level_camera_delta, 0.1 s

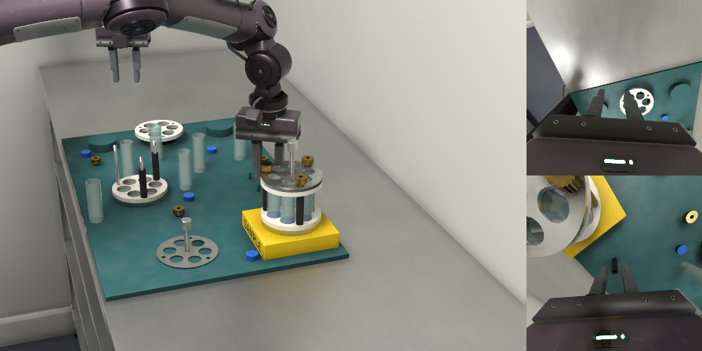R 10 675 1378, 0 100 0, -98 0 21, 26. L -301 617 1747, 0 100 -1, 100 0 -2, 35. Base. Camera 748, 0 44 90, 100 0 0

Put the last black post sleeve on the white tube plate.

R500510500500500500500 L500500500 B500500500
